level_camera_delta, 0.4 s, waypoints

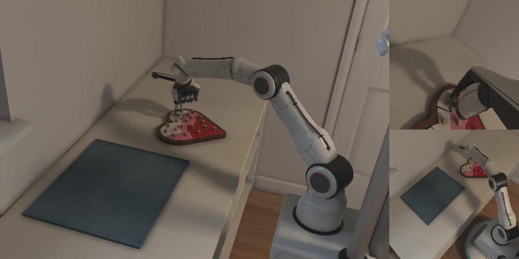R 0 946 1780, -3 100 0, 18 1 98, 0, tips 20 54 176, 24 76 177, 9 63 92, -14 60 82, -31 58 74. Base. Camera 1775, 4 50 86, 100 -7 0

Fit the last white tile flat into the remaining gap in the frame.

R500450500500500497503t500495501i499508500m500501505r500500505l500500504 B500500500
